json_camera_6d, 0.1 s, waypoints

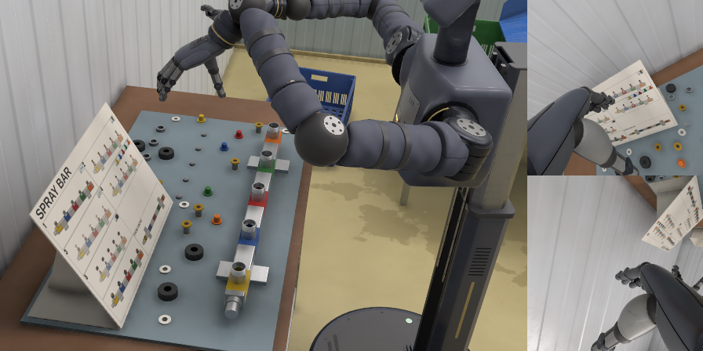R -112 -463 1758, -71 -53 -47, -53 84 -15, 96, tips 15 -12 123, 21 106 124, 4 106 125, -13 107 122, -28 104 102. L -146 -174 1457, -5 82 57, 100 2 6, 96, tips 15 12 123, 21 -106 124, 4 -106 125, -13 -107 122, -28 -104 102. Camera 1063, 5 -82 -57
{"right": {"position": [-0.112, -0.463, 1.758], "rotation": [-0.469, -0.140, 0.872, -0.527, 0.837, -0.149], "gripper": 0.096, "thumb": [0.015, -0.012, 0.123], "index": [0.021, 0.106, 0.124], "middle": [0.004, 0.106, 0.125], "ring": [-0.013, 0.107, 0.122], "little": [-0.028, 0.104, 0.102]}, "left": {"position": [-0.146, -0.174, 1.457], "rotation": [-0.040, -0.572, 0.819, 0.998, 0.022, 0.064], "gripper": 0.096, "thumb": [0.015, 0.012, 0.123], "index": [0.021, -0.106, 0.124], "middle": [0.004, -0.106, 0.125], "ring": [-0.013, -0.107, 0.122], "little": [-0.028, -0.104, 0.102]}}

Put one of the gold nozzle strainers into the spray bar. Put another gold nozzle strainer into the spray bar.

{"right": {"position": [-0.116, -0.451, 1.776], "rotation": [-0.374, 0.239, 0.896, -0.410, 0.824, -0.391], "gripper": 0.096, "thumb": [0.015, -0.012, 0.123], "index": [0.021, 0.106, 0.124], "middle": [0.004, 0.106, 0.125], "ring": [-0.013, 0.107, 0.122], "little": [-0.028, 0.104, 0.102]}, "left": {"position": [-0.146, -0.174, 1.457], "rotation": [-0.040, -0.572, 0.819, 0.998, 0.022, 0.065], "gripper": 0.096, "thumb": [0.015, 0.012, 0.123], "index": [0.021, -0.106, 0.124], "middle": [0.004, -0.106, 0.125], "ring": [-0.013, -0.107, 0.122], "little": [-0.028, -0.104, 0.102]}}
